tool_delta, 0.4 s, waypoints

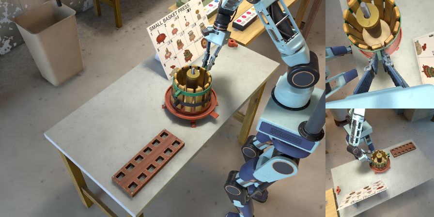R 202 987 1116, -23 93 -27, -75 0 66, 14. Base. Camera 1176, 0 76 65, 100 1 0

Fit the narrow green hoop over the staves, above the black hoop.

R498500505499503500486
